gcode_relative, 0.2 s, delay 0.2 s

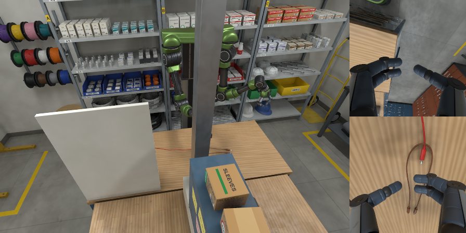R 611 -71 74, -2 -1 -100, -100 5 2, 21, tips 0 -20 129, 12 19 130, -12 19 130. L 304 522 151, 22 4 -97, -17 98 0, 22, tips 0 20 130, 12 -19 131, -12 -19 130. Base. Camera 1509 -368 1113, -78 8 -63, 13 99 -3

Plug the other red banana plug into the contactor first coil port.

T1 G91 G1 X0.0 Y-0.5 Z0.1 A0.0 B0.0 C0.0 S21.6
